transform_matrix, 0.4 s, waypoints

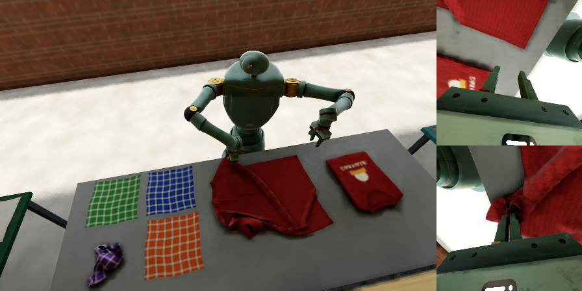R 497 -122 853, -19 -6 -98, 95 24 -20, 5. L 463 347 999, -1 0 -100, -91 -42 0, 40. Base. Camera 1263 -107 1955, -62 -8 -78, -7 100 -4
right matrix: -0.244 0.950 -0.194 0.497 0.970 0.236 -0.062 -0.122 -0.013 -0.203 -0.979 0.853; gripper: 0.005
left matrix: 0.418 -0.909 -0.006 0.463 -0.909 -0.418 0.003 0.347 -0.005 0.004 -1.000 0.999; gripper: 0.040
base: 0.000 0.000 0.000

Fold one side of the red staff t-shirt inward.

right matrix: -0.233 0.953 -0.196 0.507 0.972 0.225 -0.060 -0.124 -0.013 -0.204 -0.979 0.853; gripper: 0.006
left matrix: 0.418 -0.909 -0.006 0.463 -0.909 -0.418 0.003 0.347 -0.005 0.005 -1.000 0.998
base: -0.011 -0.003 0.009
